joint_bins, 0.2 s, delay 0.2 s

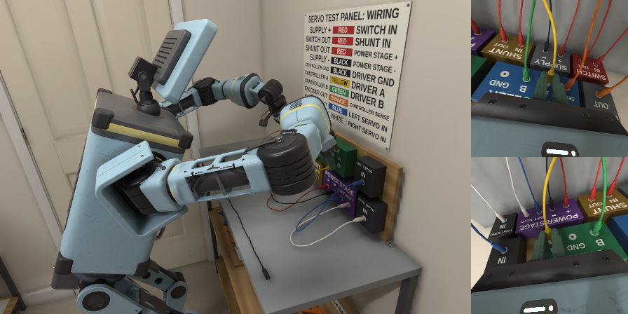R joints 137 43 -100 99 -98 79 -116, 602 -233 174, 43 -5 -90, 12 99 1, 11. L joints 132 14 -95 78 -96 77 -120, 634 26 175, 43 -8 -90, 12 99 -3, 11. Torso joints 406. Base. Camera 49 -897 594, 31 86 -41, 93 -37 -7

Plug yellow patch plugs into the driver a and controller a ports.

127 126 128 123 128 127 125 0 127 126 128 122 128 127 124 0 128 128 128 128
